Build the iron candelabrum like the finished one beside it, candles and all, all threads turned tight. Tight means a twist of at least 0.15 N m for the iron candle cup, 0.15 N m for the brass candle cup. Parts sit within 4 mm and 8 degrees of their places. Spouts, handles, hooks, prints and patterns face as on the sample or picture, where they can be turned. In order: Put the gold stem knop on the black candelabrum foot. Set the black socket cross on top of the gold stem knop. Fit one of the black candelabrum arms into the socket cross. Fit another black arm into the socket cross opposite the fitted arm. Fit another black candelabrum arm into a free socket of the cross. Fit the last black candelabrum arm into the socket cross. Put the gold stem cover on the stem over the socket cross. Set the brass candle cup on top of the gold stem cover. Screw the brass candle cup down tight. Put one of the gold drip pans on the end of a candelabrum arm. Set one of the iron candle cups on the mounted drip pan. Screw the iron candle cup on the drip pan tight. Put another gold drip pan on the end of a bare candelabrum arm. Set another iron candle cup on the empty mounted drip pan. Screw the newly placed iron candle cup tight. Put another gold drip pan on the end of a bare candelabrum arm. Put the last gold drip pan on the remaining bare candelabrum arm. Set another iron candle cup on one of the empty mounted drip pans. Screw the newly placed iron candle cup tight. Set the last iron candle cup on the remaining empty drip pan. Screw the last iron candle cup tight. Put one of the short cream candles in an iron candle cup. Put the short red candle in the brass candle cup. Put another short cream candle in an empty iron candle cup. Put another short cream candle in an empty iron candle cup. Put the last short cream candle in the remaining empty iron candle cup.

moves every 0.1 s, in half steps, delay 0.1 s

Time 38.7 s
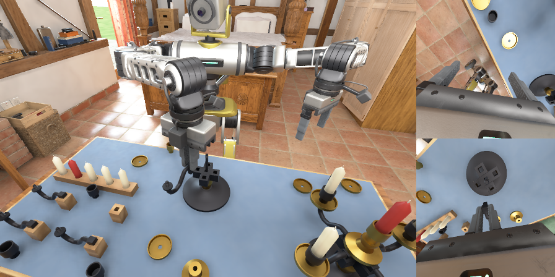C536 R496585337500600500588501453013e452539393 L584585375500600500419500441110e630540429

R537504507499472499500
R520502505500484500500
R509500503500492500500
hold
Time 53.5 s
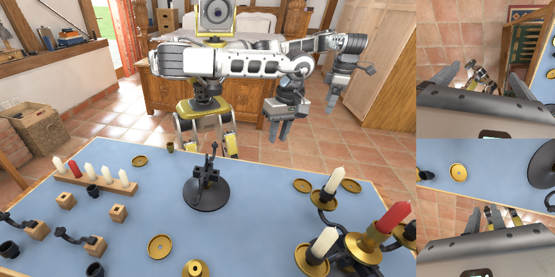C536 R556587367500600500403500477024e485533374 L620585419500600500454500411110e637540489

hold
hold
R497498500500500500511
R486488498500498500500
R469480495500494500500
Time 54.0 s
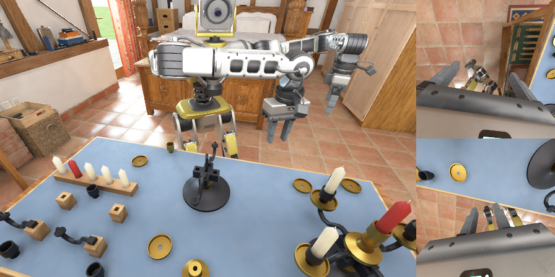C536 R556587367500600500403500477035e484533374 L620585419500600500454500411110e637540489

R439486492500488500500
R413496487500482500500
R399504485500480500500e399502487
R395506486500480500500e398504495
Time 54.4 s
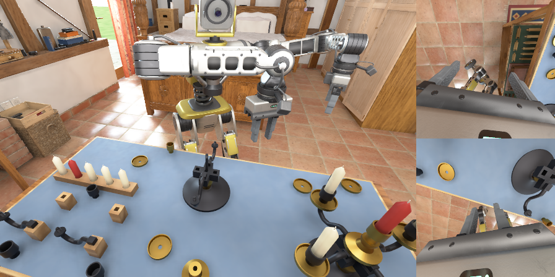C536 R541585365501600500406500466035e471532371 L620585419500600500454500411110e637540489

R395506486500480500500e395506503
R395506486500480500500e400510510
R395506486499480501500e401512517
R395506483499480501500e407516523
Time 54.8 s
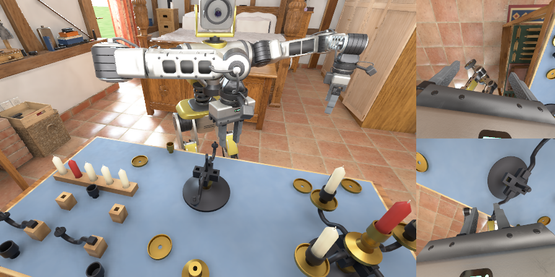C536 R517586361501600499412501452035e448533371 L620585419500600500454500411110e637540489

R395506481500480500500e408516531
R395508481501480501500
R396508476501480501500
R399508473500480500500
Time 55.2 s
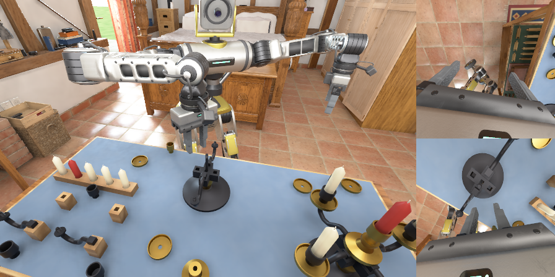C536 R494588356501600499421501439035e427537377 L620585420500600500454500411110e637540489

R397506472499478501500
R397506469499478501500
R400506463500480500500
R401508462500480500500
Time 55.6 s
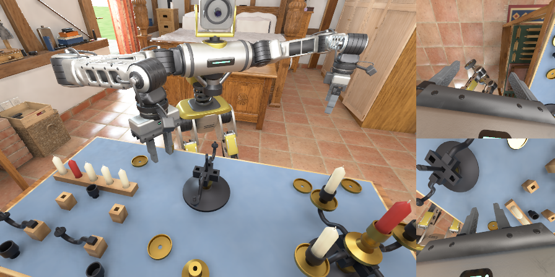C536 R474589350502600499430500428035e411543387 L620584420500600500454500411110e637540489

R403508460499478501500e467510535
R404506459499478501500e474504530
R404506456499480499500
R404506453500480500500
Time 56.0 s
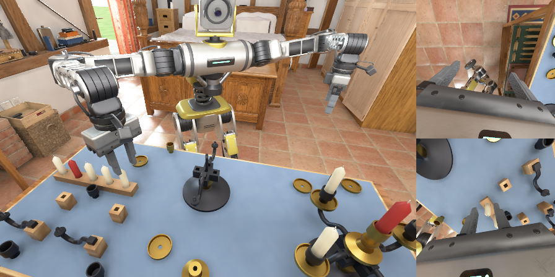C536 R449591339502600499444500417035e403545394 L620585419500600500454500411110e637540489

R407506450500478500500
R408506449499478501500
R406506448499480501500
R408508449500480500500
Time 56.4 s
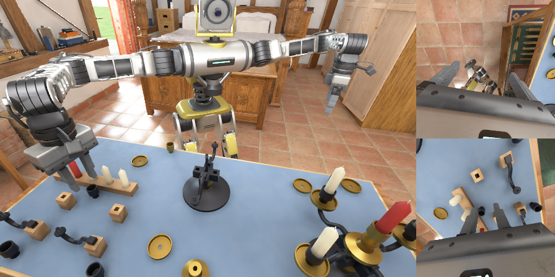C536 R428592327503600499458500409035e402547396 L620585419500600500454500411110e637540489

R408510449499478499500
R411514449497480500500e533490465
R427526456499484501500
R445532465499486501500
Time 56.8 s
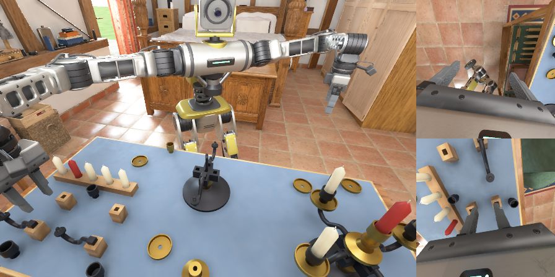C536 R408595316504600499472501404035e407546390 L620584419500600500454500411110e637540489

R470532480
R490524490
R500514497
hold
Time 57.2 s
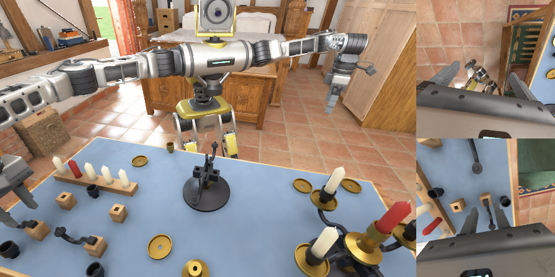C536 R402601313504600499476500403035e414548384 L620584419500600500454500411110e637540489

hold
hold
hold
R500518500500498500500
R501536499
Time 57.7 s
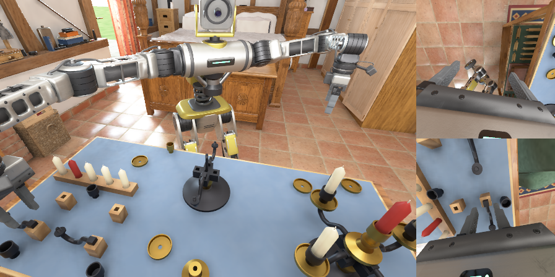C536 R403602312504600499476500403035e414548384 L620584419500600500454500411110e637540489

R501536499
R501526499
R500514500
hold
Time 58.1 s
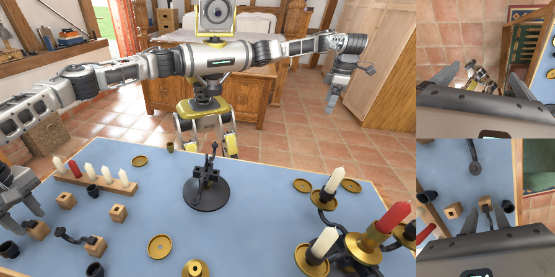C536 R403609312504600499477500403035e414551384 L620584419500600500454500411110e637540489

hold
R500500500500500500465
hold
hold
hold
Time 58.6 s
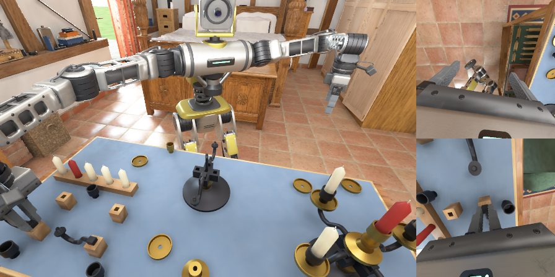C536 R403609312504600499477500403013e414551384 L620585419500600500454500411110e637540489

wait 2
R500478500
R503456500
R514434505
R534424510
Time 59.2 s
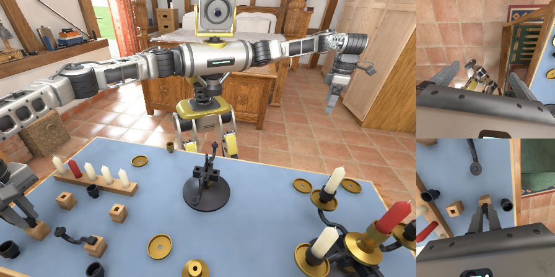C536 R403604312504600499477500403013e414549384 L620584419500600500454500411110e637540489

R561434519499500501500
R587454527
R597472531e481490520
R601486532e490488510
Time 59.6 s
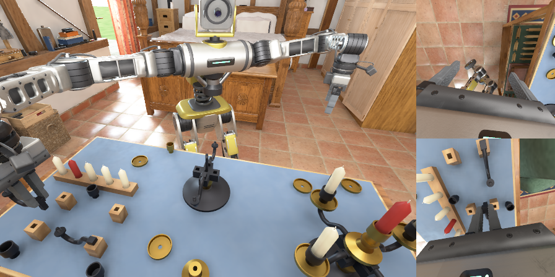C536 R416591317503600498477499403013e408545389 L620584419500600500454500411110e637540489

R604494532503500500500
R606496534
R606496534501500501500
R604496532
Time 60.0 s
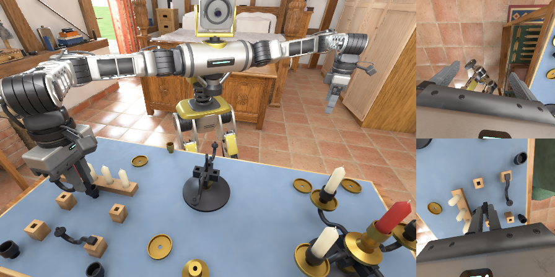C536 R438588324502600499477500403013e407544390 L620584419500600500454500411110e637540489

R604496532
R604496532
R604496532501498501500e536486471
R604494532e544478468
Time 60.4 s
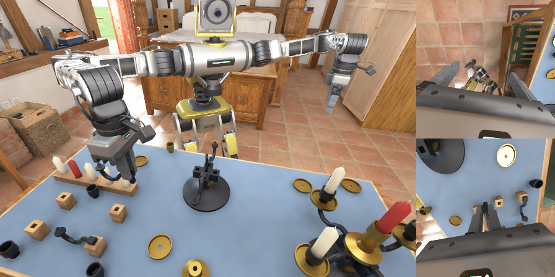C536 R461587332502600499477500403013e412543386 L620584419500600500454500411110e637540489

R604494532
R600496531500500500500
R591496528
R576496525501500501500
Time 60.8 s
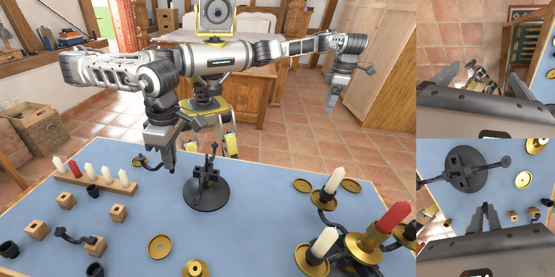C536 R481586339501600500478500403013e423539379 L620585419500600500454500411110e637540489

R553496517
R530498509
R513500504
hold
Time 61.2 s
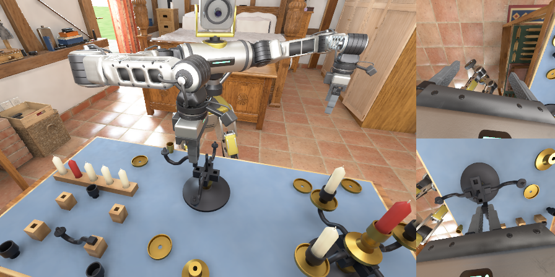C536 R496586345500600500478500403013e431538375 L620585419500600500454500411110e637540489

hold
hold
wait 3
R500506508
R502512516500502500500
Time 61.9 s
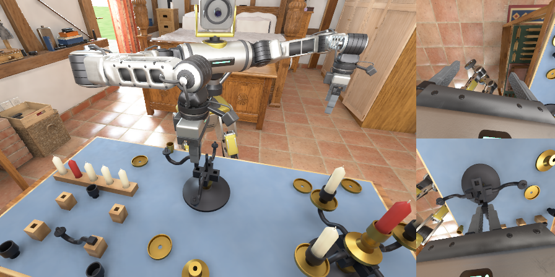C536 R497586345500600500478500403013e431538375 L620585419500600500454500411110e637540489

R502512516e494498503
R500510511
R500510506
R500514500
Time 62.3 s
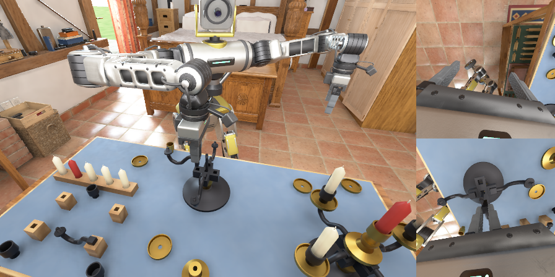C536 R497588348500600500477500403013e430538375 L620585419500600500454500411110e637540489

R500518500
R500520500
R500520500
R499522501499500501500
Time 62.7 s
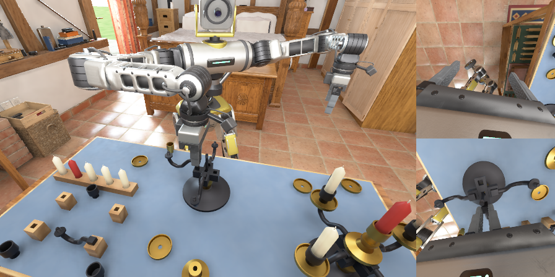C536 R497592348501600500477500403013e430540375 L620585419500600500454500411110e637540489

R499520501
R497516500
R497508500
hold
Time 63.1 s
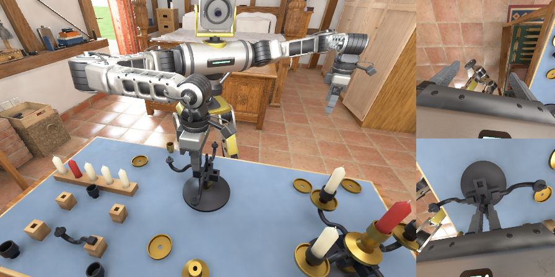C536 R497596348500600499477499403013e430542375 L620585419500600500454500411110e637540489

hold
R499500501501500501511
hold
hold
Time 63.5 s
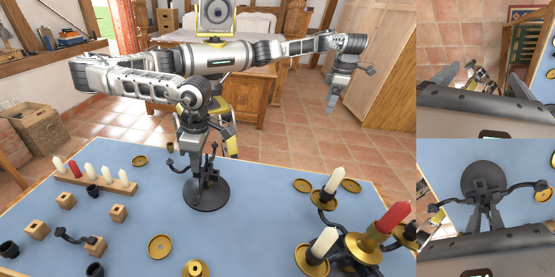C536 R497597348500600500477500403022e430542375 L620585419500600500454500411110e637540489

hold
R500490497
R497472497500502500500
R488462492500518500500
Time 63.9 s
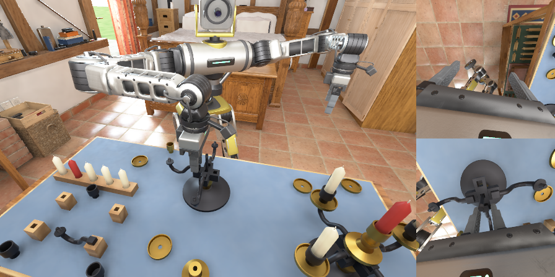C536 R497595348500600500477500403024e430542375 L620585419500600500454500411110e637540489

R473466480500544500500
R458480469500566500500e481490512
R451496462500578500500e481492512
R448508462501582501500
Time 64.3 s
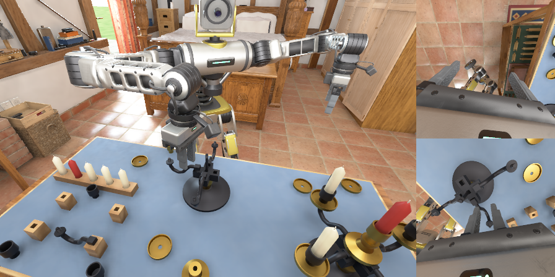C536 R490589342500600500442500419024e427539376 L620584419500600500454500411110e637540489

R446512461501584501500
R446514461499584501500
R446514461499584501500
R448512462500584500511e489504506
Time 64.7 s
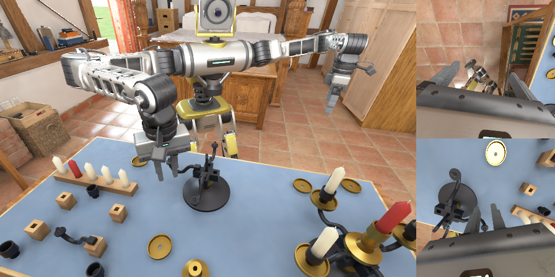C536 R478592333500600500405500470024e423540378 L620584419500600500454500411110e637540489

R449512460501582499500e493498504
R449512460500582500500
R449512460500584500500
R448514462500584500500
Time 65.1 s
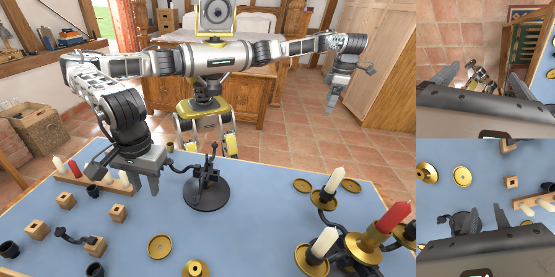C536 R467595324500600501406500534035e421541379 L620585419500600500454500411110e637540489

R448514462500584500500
R448512459500584500500
R448512459501582499500e508500497
R449512460499582499500
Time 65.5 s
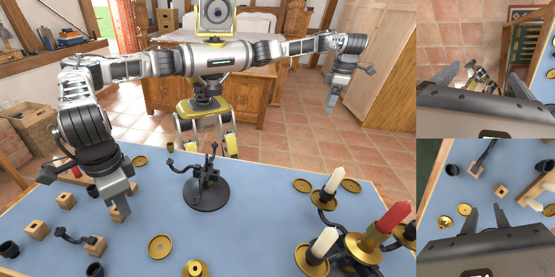C536 R456598315502600502446500584035e422543379 L620584419500600500454500411110e637540489

R449510460499582499500
R452512463500576500500
R459510467500566500500
R472508477499548499500
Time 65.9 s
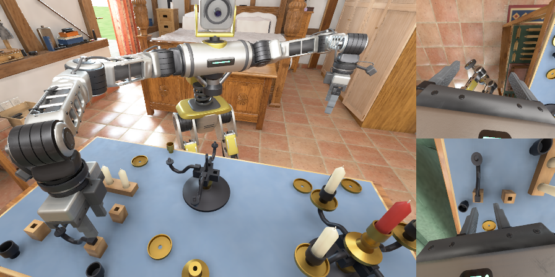C536 R445600306504600500503500600035e425544377 L620584419500600500454500411110e637540489

R483504486497530500500
R490502493499514501500
hold
R500500500500500500500
